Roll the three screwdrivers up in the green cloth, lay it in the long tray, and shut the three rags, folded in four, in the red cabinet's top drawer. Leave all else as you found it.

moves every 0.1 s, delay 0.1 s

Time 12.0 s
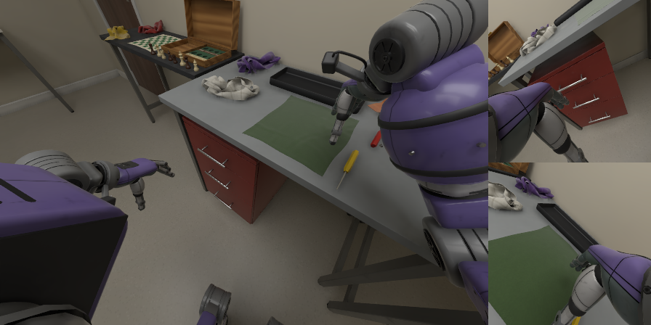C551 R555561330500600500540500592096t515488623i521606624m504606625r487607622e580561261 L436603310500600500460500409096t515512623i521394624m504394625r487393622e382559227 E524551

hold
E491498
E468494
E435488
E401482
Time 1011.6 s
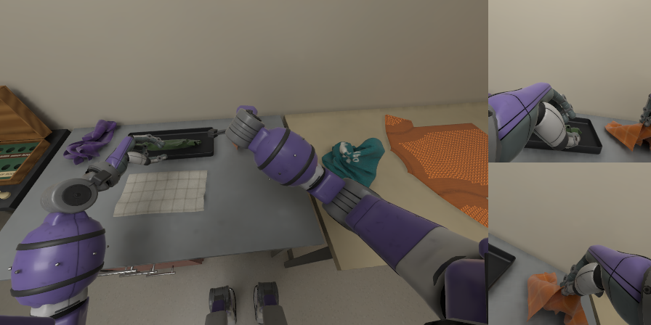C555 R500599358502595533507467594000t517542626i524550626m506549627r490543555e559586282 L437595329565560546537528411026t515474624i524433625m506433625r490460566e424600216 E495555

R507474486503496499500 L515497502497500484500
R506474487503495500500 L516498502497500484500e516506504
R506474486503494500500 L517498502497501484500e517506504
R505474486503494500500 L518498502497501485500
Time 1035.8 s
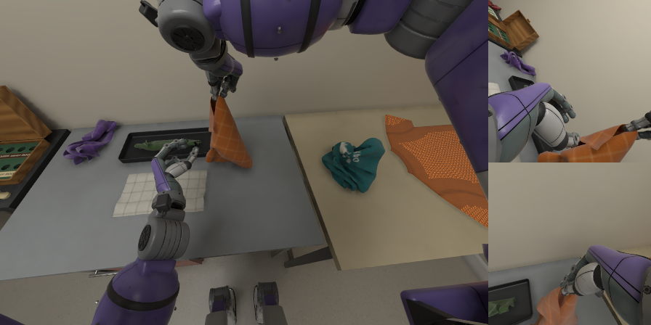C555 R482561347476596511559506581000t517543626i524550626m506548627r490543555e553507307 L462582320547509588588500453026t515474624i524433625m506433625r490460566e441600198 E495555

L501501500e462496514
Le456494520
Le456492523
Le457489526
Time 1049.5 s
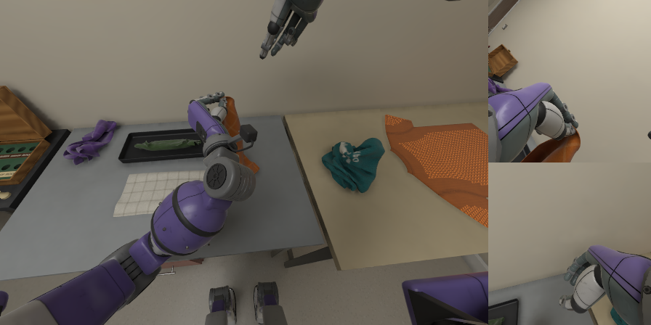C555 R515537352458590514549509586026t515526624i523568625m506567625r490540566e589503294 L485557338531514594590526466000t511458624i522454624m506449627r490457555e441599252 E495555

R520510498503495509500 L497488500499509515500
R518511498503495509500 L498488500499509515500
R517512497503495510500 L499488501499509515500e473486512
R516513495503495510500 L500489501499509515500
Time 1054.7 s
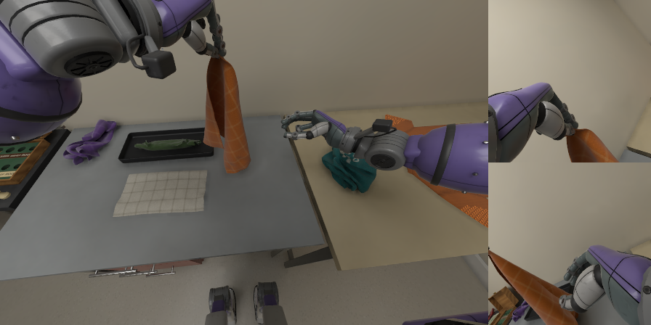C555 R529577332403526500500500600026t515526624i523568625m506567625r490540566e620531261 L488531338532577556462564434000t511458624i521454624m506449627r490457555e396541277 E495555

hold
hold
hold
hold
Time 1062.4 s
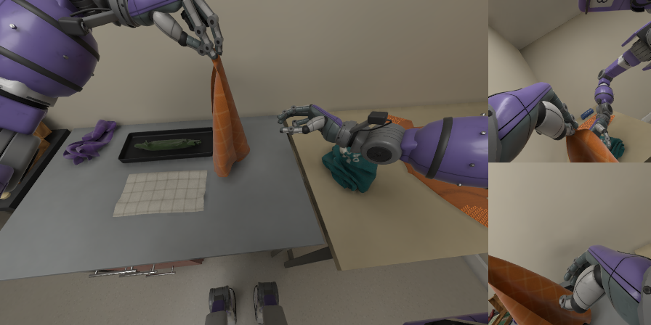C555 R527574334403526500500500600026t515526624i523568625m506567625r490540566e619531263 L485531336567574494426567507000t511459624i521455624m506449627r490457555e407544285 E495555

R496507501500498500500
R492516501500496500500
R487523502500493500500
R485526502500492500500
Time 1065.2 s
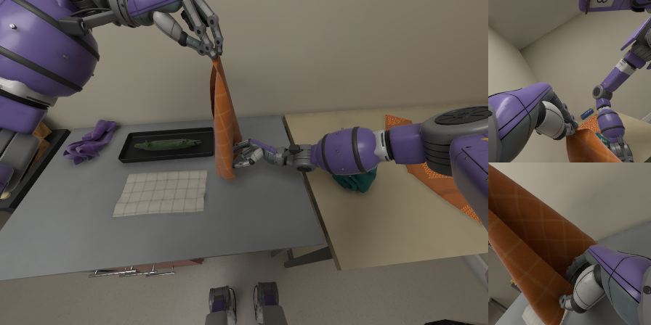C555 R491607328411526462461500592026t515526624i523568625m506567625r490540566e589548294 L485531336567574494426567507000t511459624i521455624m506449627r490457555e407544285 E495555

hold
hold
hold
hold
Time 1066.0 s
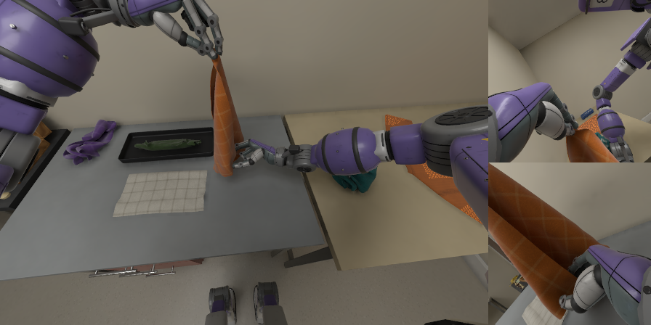C555 R491607328411526462461500592026t515526624i523568625m506567625r490540566e589548294 L485531336567574494426567507000t511459624i521455624m506449627r490457555e407544285 E495555

hold
hold
hold
hold
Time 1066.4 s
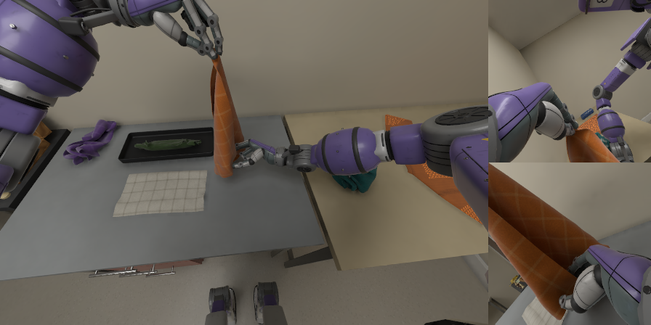C555 R491607328411526462461500592026t515526624i523568625m506567625r490540566e589548294 L485531336567574494426567507000t511459624i521455624m506449627r490457555e407544285 E495555

hold
hold
hold
hold
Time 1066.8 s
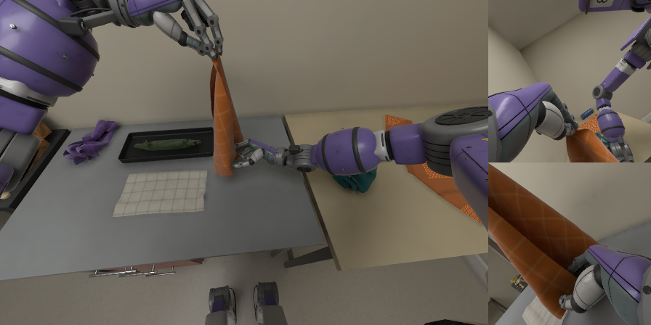C555 R491607328411526462461500592026t515526624i523568625m506567625r490540566e589548294 L485531336567574494426567507000t511459624i521455624m506449627r490457555e407544285 E495555

hold
hold
hold
hold
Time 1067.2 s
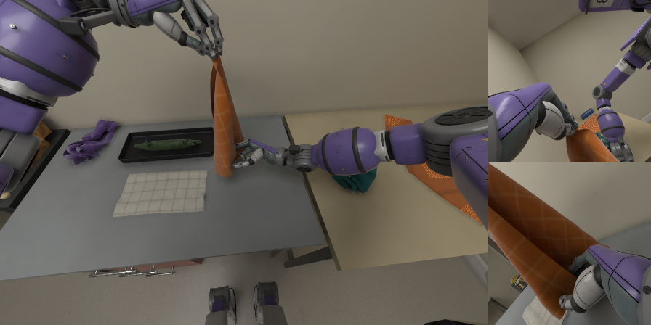C555 R491607328411526462461500592026t515526624i523568625m506567625r490540566e589548294 L485531336567574494426567507000t511459624i521455624m506449627r490457555e407544285 E495555

hold
hold
R499500499t500503500i500497500m500497500
Rt500505500i500495500m500495500
R499500498i500495500m500495500
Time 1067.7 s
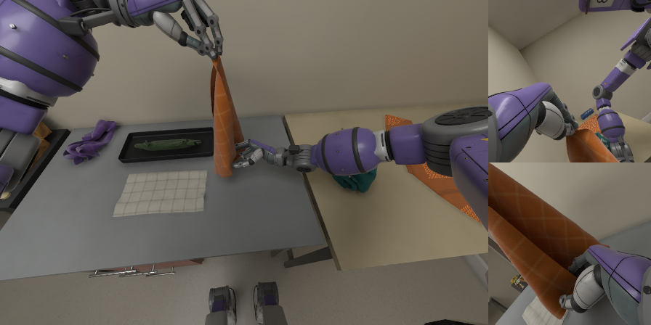C555 R491607328411526462461500592023t515528624i523566625m506565625r490540566e589548294 L485531336567574494426567507000t511459624i521455624m506449627r490457555e407544285 E495555

R499500498t500504500i500495500m500495500
R498500497t500504500i500495500m500495500
R498500498t500504500i500495500m500495500
R499500498t500504500i500495500m500495500
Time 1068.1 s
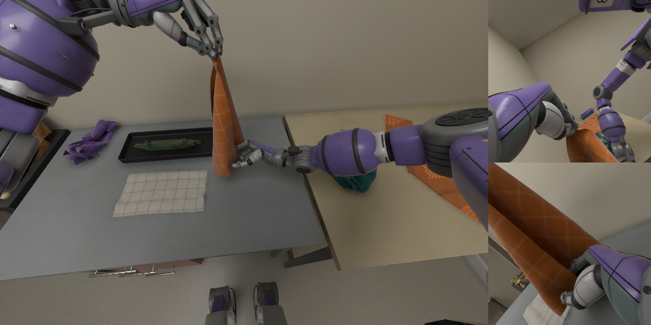C555 R490607327411526462461500592011t515533624i523559626m506559625r490540566e589549294 L485531336567574494426567507000t511459624i521455624m506449627r490457555e407544285 E495555

R499500499t500504500i500495500m500495500
Rt500504500i500494500m500495500
Rt500504500i500494500m500495500
Rt500504500i500494499m500495500
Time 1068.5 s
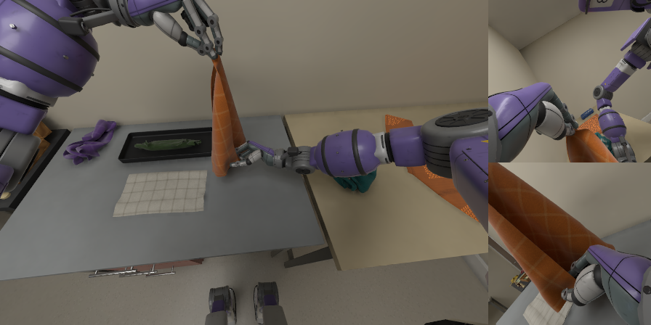C555 R490607326411526462461500592000t515538624i524553626m506553625r490540566e590549294 L485531336567574494426567507000t511459624i521455624m506449627r490457555e407544285 E495555

Rt500505500i500494499m500494500
Rt500507499
Rt500508498i499496499m499495498
Rt502520493i497491497m498490494r500501498
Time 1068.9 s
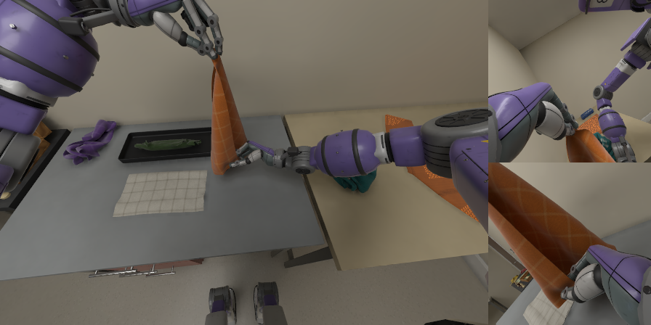C555 R490607326411526462461500592000t515537626i525549625m507550627r490540566e590549294 L485531336567574494426567507000t511459624i521455624m506449627r490457555e407544285 E495555

Rt503530487i495487494m498485491r500500497
Rt504533485i494485493m498484490r500500497
Rr500500497
Rr500500497
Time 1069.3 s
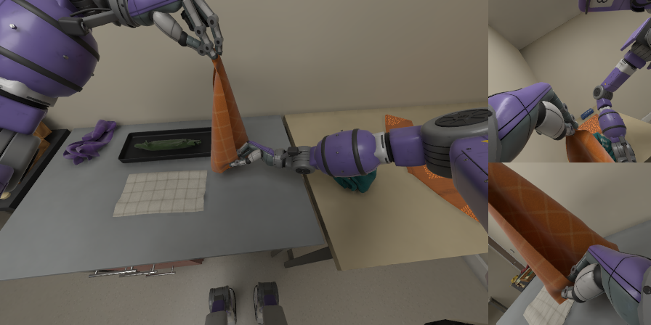C555 R490607326411526462461500592000t516539625i525548625m506547626r490540563e590549294 L485531336567574494426567507000t511459624i521455624m506449627r490457555e407544285 E495555

Rr500500497
Ri493487494r500500497
Rr500501497
hold
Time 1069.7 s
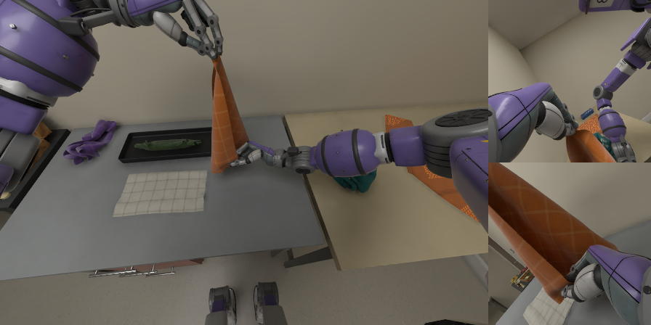C555 R490607326411526462461500592000t516540625i524549625m507546625r490540559e590549294 L485531336567574494426567507000t511459624i521455624m506449627r490457555e407544285 E495555

Ri495485493r500501498
Rr500501498
Rm498488493
Rr500501499
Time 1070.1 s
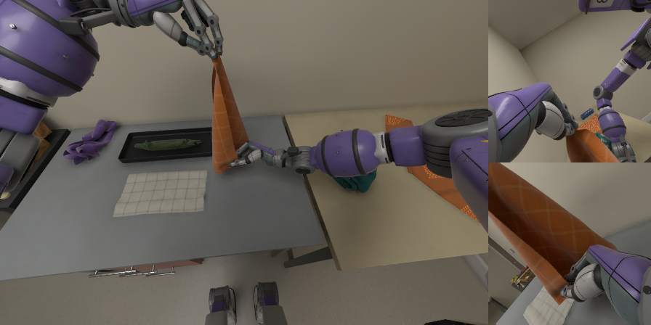C555 R490607326411526462461500592000t517539625i525549625m506546624r490542556e590549294 L485531336567574494426567507000t511459624i521455624m506449627r490457555e407544285 E495555

hold
hold
hold
hold
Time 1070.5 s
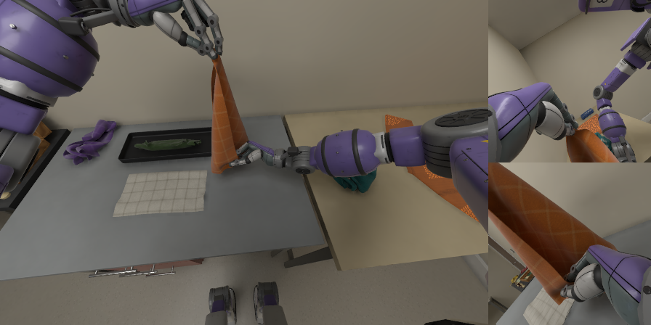C555 R490607326411526462461500592000t517540625i525549625m506544624r490543556e590549294 L485531336567574494426567507000t511459624i521455624m506449627r490457555e407544285 E495555

hold
hold
hold
hold
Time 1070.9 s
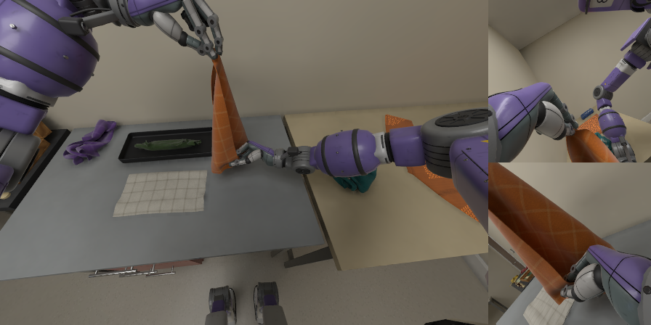C555 R490607326411526462461500592000t517540625i525549625m506544624r490543556e590549294 L485531336567574494426567507000t511459624i521455624m506449627r490457555e407544285 E495555

hold
hold
hold
R508496500502501498500 L498499499499497500500e493497495
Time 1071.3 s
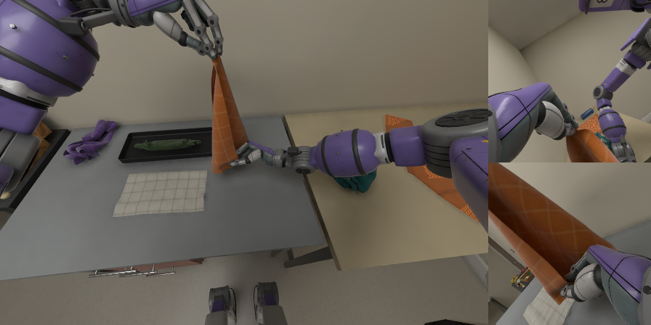C555 R490607326411526462461500592000t517540625i525549625m506544624r490543556e590549294 L485531336567574494426567507000t511459624i521455624m506449627r490457555e407544285 E495555

R516492501504502495500 L495497499498493500500
R523487502506503493500 L492496498498489500500
R527484502507504492500 L491496498497487499500
R528481503507504492500 L490497498497487499500
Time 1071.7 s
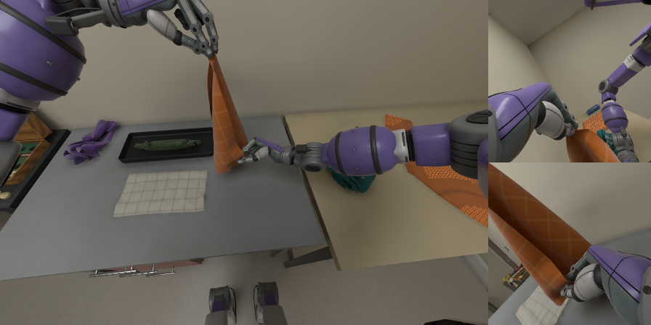C555 R497604327412535467464496593000t517540625i525549625m506544624r490543556e595545291 L483530336567574500426567496000t511459624i521455624m506449627r490457555e402544282 E495555

R527481502507504491500 L489497498497487499500
R525480503508504491500 L488498498496486499500
R523479503508504491500 L488498497496486499500
R521478503508504491500 L489499497496486499500
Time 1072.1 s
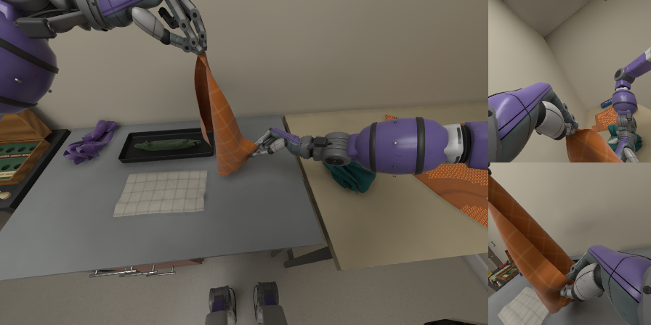C555 R509596329416549478469490595000t517540625i525549625m506544624r490543556e607538282 L478529335567573509430567478000t511458624i521455624m506449627r490457555e394544274 E495555

R520477502508504491500 L488500498497485499500
R519475503509505490500 L487501498497485499500e481489476
R518474503509505490500 L486502497496485499500
R518473503509505489500 L486502496496484499500
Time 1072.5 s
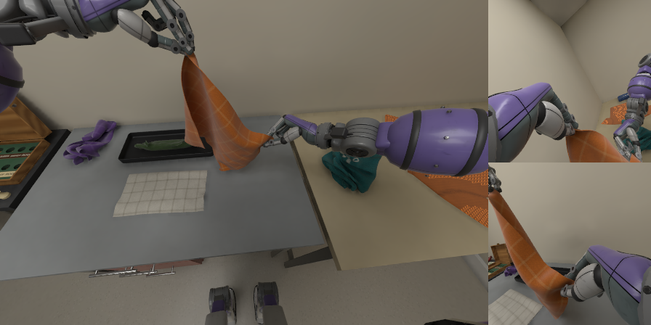C555 R517586330423563491474482595000t517540625i525550626m506543623r490543556e614533272 L473529335565573520437567460000t511458624i521455624m506449627r490457555e386541264 E495555

R516471504510505489500 L486503496496484500500
R514470504510505489500 L485504496496485500500
R512470504510505489500 L485505496496485499500
R509469504510505489500 L486505496496484499500
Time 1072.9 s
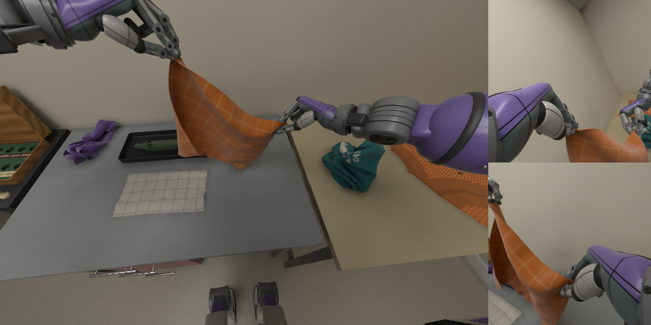C555 R525574333434575506478473594000t518540625i525550626m506543623r490543556e619530263 L466531333560574530449564443000t511458624i521455624m506449627r490457555e380535254 E495555

R506470504509505490500 L487505496496485499500
R503469503510505489500 L487507496496484499500
R501468503511506488500 L488508496496483500500
R499469502510506488500 L489509496496484499500
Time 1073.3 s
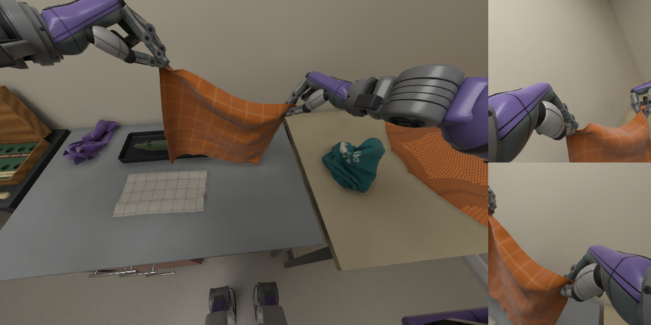C555 R528561335448582522480463591000t517541625i525550626m506542623r490543556e621527260 L461533332553575539465561429000t511458624i521455624m506449627r490457555e376531245 E495555

R499468502510506488500 L489511497495483499500
R498469502511506488500 L490512498495483499500
R498470502511506488500 L490513498496484499500
R498475501509504490500e493486512 L492511497497487500500
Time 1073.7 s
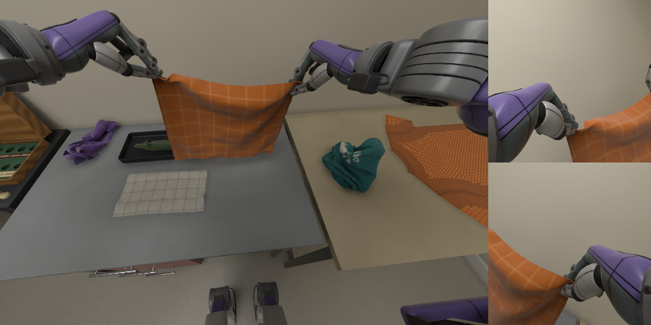C555 R528548336465585539480453586000t518541625i525550626m506542623r490543556e619524264 L456538331544578546484557419000t511458624i521455624m506449627r490457555e375531241 E495555

R499480501506503493500e494489509 L494508498498490500500
R499490501503502496500e497495506 L498504499
R500498500e498499503 L500502500499498500500
Re500500500
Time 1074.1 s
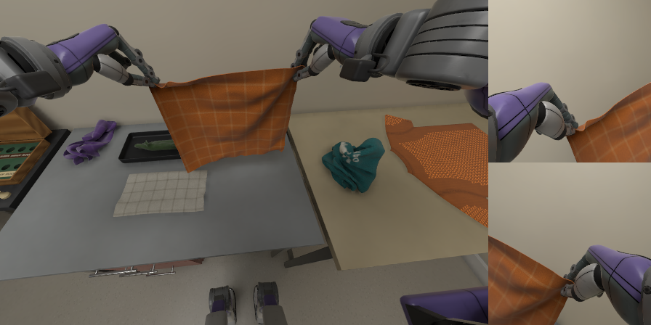C555 R528542337475585547479448583000t518541625i525550626m506542623r490543556e617520268 L454541330538579549494555417000t511458624i521455624m506449627r490457555e375532241 E495555

L500500500
hold
hold
hold
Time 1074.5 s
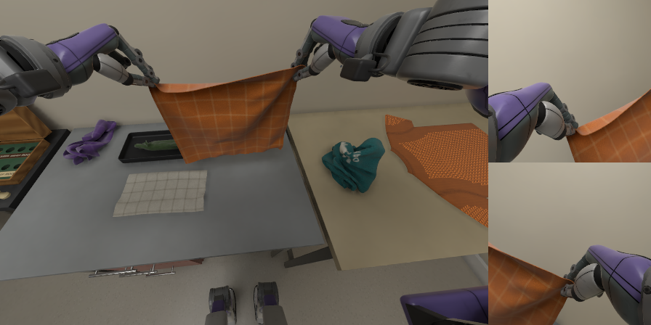C555 R528541337475585547479448583000t518541625i525550626m506542623r490543556e617520268 L454541330538579548494554416000t511458624i521455624m506449627r490457555e375532241 E495555

hold
hold
hold
hold
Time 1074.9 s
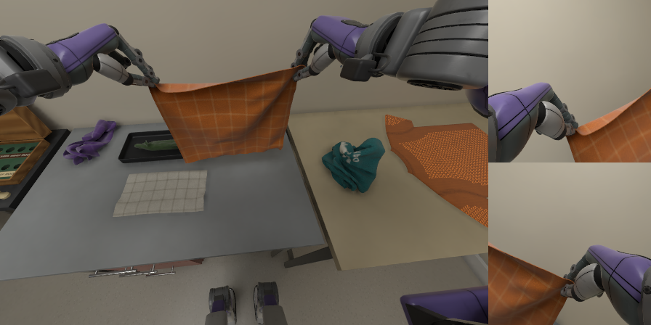C555 R528541337475585547479448583000t518541625i525550626m506542623r490543556e617520268 L454541330538579548494554416000t511458624i521455624m506449627r490457555e375532241 E495555

hold
hold
hold
hold
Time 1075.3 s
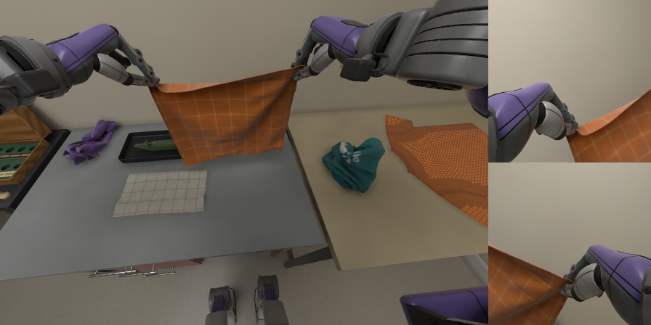C555 R528541337475585547479448583000t518541625i525550626m506542623r490543556e617520268 L454541330538579548494554416000t511458624i521455624m506449627r490457555e375532241 E495555

hold
hold
B495498500
B484493500
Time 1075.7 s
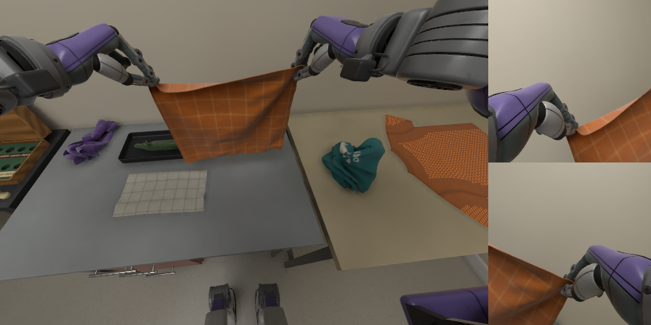C555 R528541337475585547479448583000t518541625i525550626m506542623r490543556e617520268 L454541330538579548494554416000t511458624i521455624m506449627r490457555e375532241 E495555

B470486500
B458480500
B450477501
B447476501
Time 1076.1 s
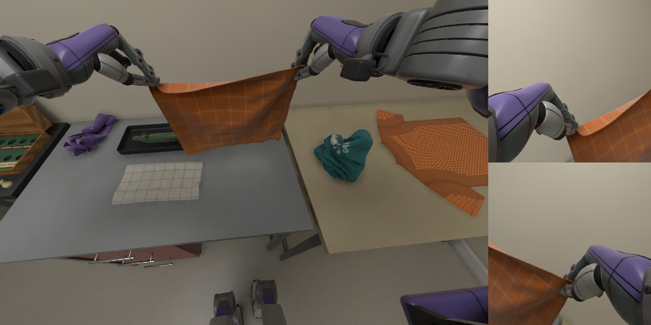C555 R528541337475585547479448583000t518541625i525550626m506542623r490543556e615520270 L454541330538579548494554416000t511458624i521455624m506449627r490457555e374532243 E495555

B449476501
B456479500
B468485500
B482492500
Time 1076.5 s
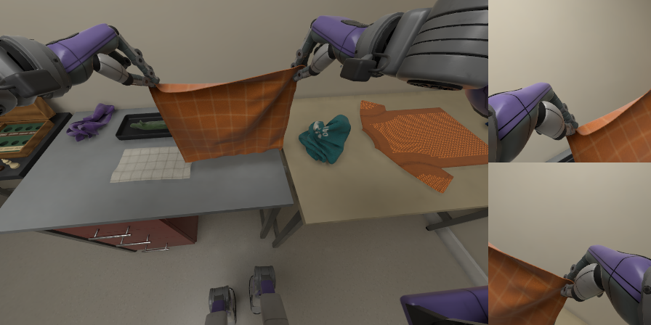C555 R528541337475584547479448583000t518541625i525550626m506542623r490543556e615520271 L453541331538579549494555416000t511458624i521455624m506449627r490457555e374532243 E495555

hold
hold
hold
hold
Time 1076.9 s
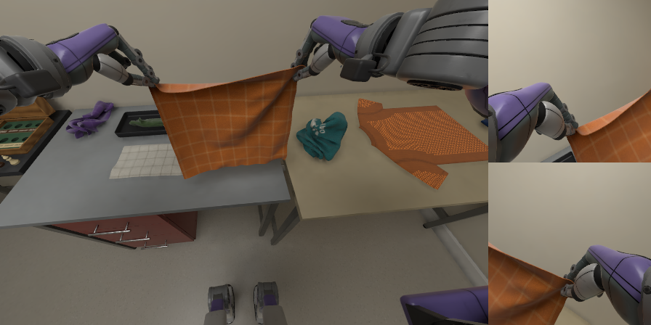C555 R528541337475585547479448583000t518541625i525550626m506542623r490543556e617520267 L454541330538579548494554416000t511458624i521455624m506449627r490457555e376532240 E495555

hold
hold
hold
hold
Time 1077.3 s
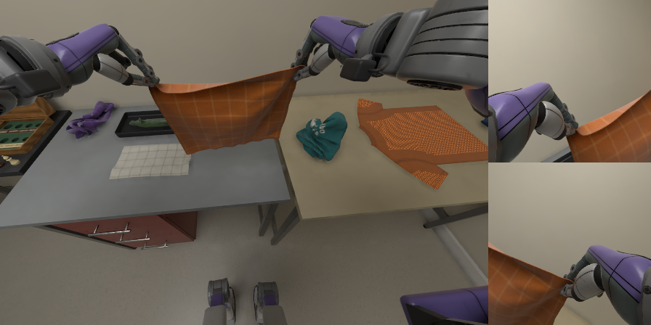C555 R528541337475585547479448583000t518541625i525550626m506542623r490543556e617520268 L454541330538579548494554416000t511458624i521455624m506449627r490457555e375532241 E495555

hold
hold
hold
hold
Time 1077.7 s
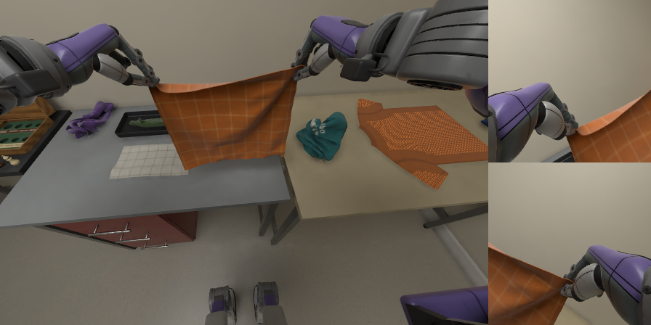C555 R528541337475585547479448583000t518541625i525550626m506542623r490543556e617520268 L454541330538579548494554416000t511458624i521455624m506449627r490457555e375532241 E495555

hold
hold
hold
hold
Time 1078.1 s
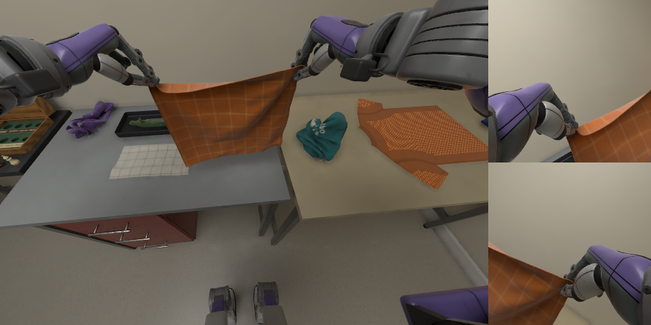C555 R528541337475585547479448583000t518541625i525550626m506542623r490543556e617520268 L454541330538579548494554416000t511458624i521455624m506449627r490457555e375532241 E495555

hold
hold
hold
hold
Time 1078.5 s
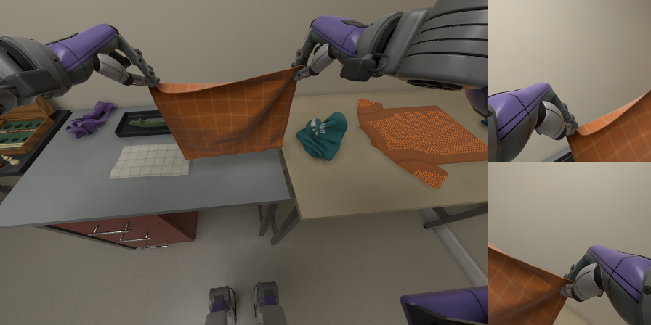C555 R528541337475585547479448583000t518541625i525550626m506542623r490543556e617520268 L454541330538579548494554416000t511458624i521455624m506449627r490457555e375532241 E495555

R500505500 L500505500
R501511500 L501511500
R501516500 L501516500
R501518500 L501519500
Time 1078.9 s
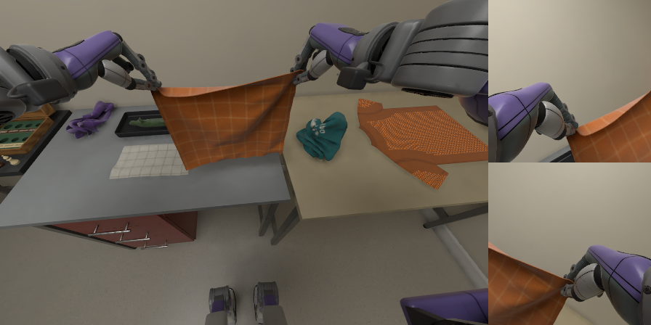C555 R528544337475585547479448583000t518541625i525550626m506542623r490543556e617521268 L454544330538579548494554416000t511458624i521455624m506449627r490457555e375533240 E495555

R501520500 L500521501
R501521501 L500521501
R501521501 L500521501
R500521501 L500521501
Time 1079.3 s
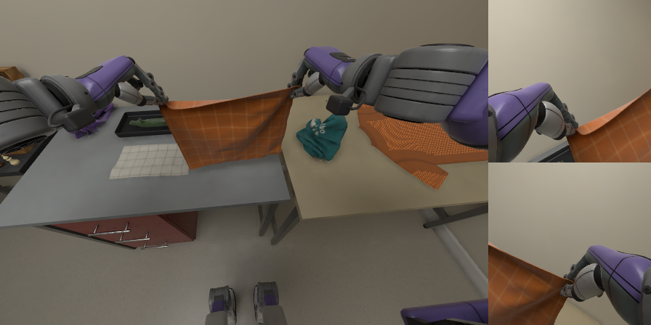C555 R529553337475585547479448583000t518541625i525550626m506542622r490543556e617525267 L454553331538579548494554416000t511458624i521455624m506449627r490457555e375535240 E495555

R500521501 L500521501
R500521502 L500520502
R500519504 L499519504
R499516507 L499517507
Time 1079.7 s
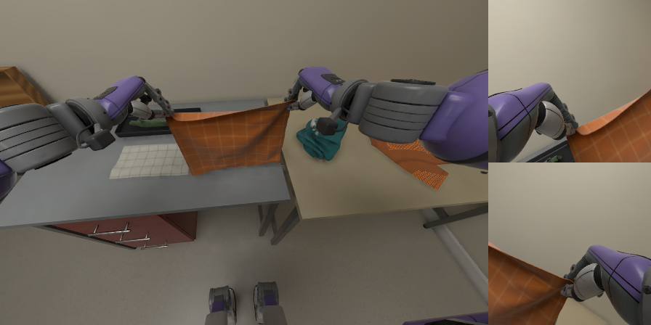C555 R529562338475585547479448583000t518541625i525550626m506542622r490543556e617528268 L454562331538579548494554416000t511458624i521455624m506449627r490457555e376539239 E495555

R499514512e495502508 L499514512
R499513516 L498512516
R499511519 L498512519
R498510519 L499511519
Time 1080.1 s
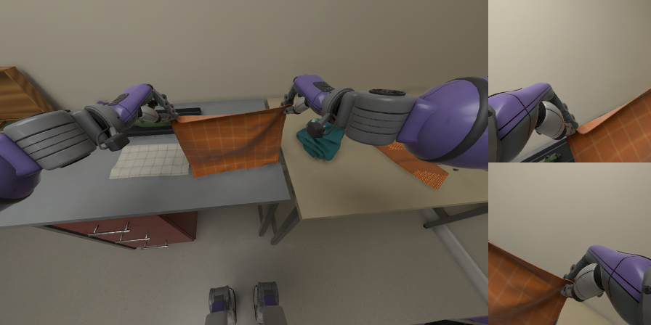C555 R528568343475585547479448583000t518541625i525550626m506542622r490543556e615530271 L453568337538579548494554416000t511458624i521455624m506449627r490457555e377543242 E495555

R498510519 L499511519e505506512
R498510518 L498510518
R499510518 L498509518
R499510518 L498510518
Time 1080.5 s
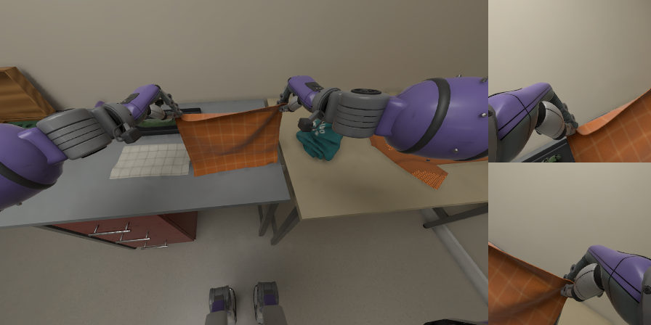C555 R527573351475585547479448583000t518541625i525550626m506542622r490543556e612532275 L453573345538579548494554416000t511458624i521455624m506449627r490457555e379546247 E495555

R498509518 L498509518
R498510517 L498510517
R499511517 L499511517
R499512516 L499512517
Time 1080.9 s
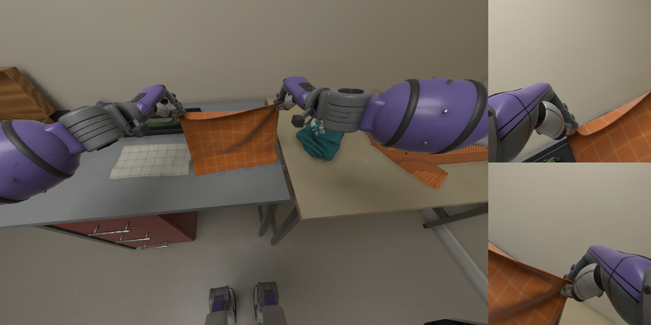C555 R527577359475585547479448583000t518541625i525550626m506542622r490543556e609534279 L452577353538579548494554416000t511458624i521455624m506449627r490457555e382549252 E495555

R499513515e492504509 L499513515
R499514515 L498514515
R499514515 L498514515
R499515514 L499515514
